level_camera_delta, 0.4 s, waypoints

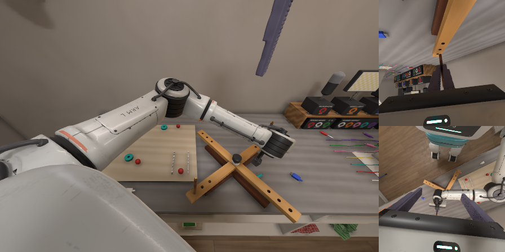R 170 54 165, 0 100 0, -81 0 58, 128. L 344 391 409, 46 54 71, -83 -3 56, 8. Base. Head 36 40. Camera 528, 0 64 76, 100 0 0

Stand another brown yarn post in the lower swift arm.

R500500500 L517505509502500495492 B500500500
